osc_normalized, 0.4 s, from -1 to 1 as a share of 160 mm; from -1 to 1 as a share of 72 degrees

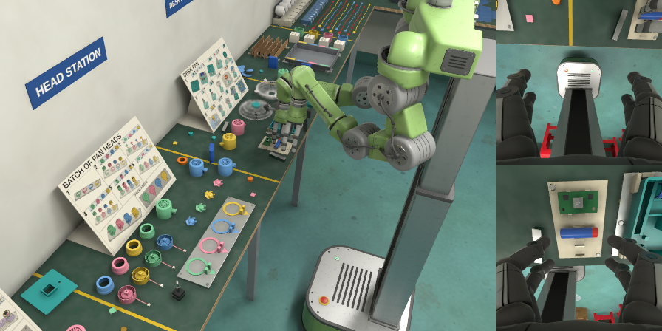R 490 -186 62, 0 -1 -100, -1 -100 1, 77, tips 19 -46 147, 18 46 147, -18 47 147, -18 -46 147. L 389 5 211, 0 0 -100, 0 -100 0, 126, tips 18 74 147, 18 -74 147, -18 -74 147, -18 74 147. Base. Camera 72 1331 1197, 27 -72 -64, -93 -37 3

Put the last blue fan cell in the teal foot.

[-0.001, 0.000, -0.058, -0.001, -0.004, 0.000, -0.22, 0.000, 0.000, 0.000, 0.000, 0.000, 0.000, 0.000, 0.000, 0.000, 0.000, 0.000, 0.000, 0.002, -0.001, -0.001, 0.000, 0.000, 0.000, -1.00, 0.000, 0.000, 0.000, 0.000, 0.000, 0.000, 0.000, 0.000, 0.000, 0.000, 0.000, 0.000, 0.000, 0.000, 0.000]
